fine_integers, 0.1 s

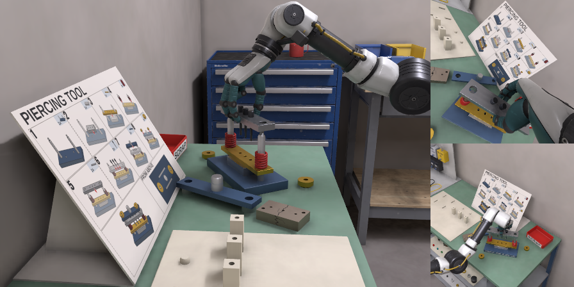R 554 -611 1014, -2 1 -100, 100 -3 -2, 34, tips 15 21 125, 23 70 126, 6 70 126, -10 42 56, -22 42 51. Base. Camera 1011 234 1263, -39 -87 -31, -91 42 -2
55356,-61138,101377,-22394,-21752,97,3384,1480,2115,12450,2340,6988,12559,617,7010,12553,-1006,4218,5619,-2182,4163,5083,0,0,0

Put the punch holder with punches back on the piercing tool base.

55326,-61175,100300,-22385,-21712,78,1886,1808,5630,11227,2146,5165,12033,546,5187,11832,-1056,4170,5683,-2144,4164,5077,0,2,-1
